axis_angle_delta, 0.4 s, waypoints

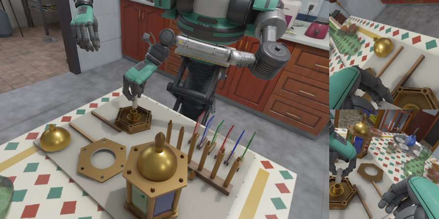R 453 -311 246, -2 27 -96, 89 44 10, 30, tips 15 24 124, 21 69 126, 4 69 125, -12 70 122, -28 72 109. L 511 -110 130, -1 -1 -100, -86 52 0, 11, tips 16 -32 124, 24 -58 125, 6 -58 126, -10 -43 56, -22 -42 51. Base. Camera 1015 194 515, -75 -28 -60, -41 91 10

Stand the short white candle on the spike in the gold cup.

right position: 0.0 0.0 0.1; gripper: 3.0; thumb: 0.0 0.1 0.0; index: 0.0 0.1 0.0; middle: 0.0 0.0 0.0; ring: 0.0 0.0 0.0
left position: 0.0 0.0 -1.1; rotation: 0.15 -0.32 -0.93 0.5; gripper: 0.0; thumb: 0.0 -1.6 -0.5; index: -0.2 0.8 -0.3; middle: 0.0 0.9 -0.4; ring: 0.0 -0.1 0.0; little: 0.1 0.1 0.0
base: 0.0 0.0 0.0
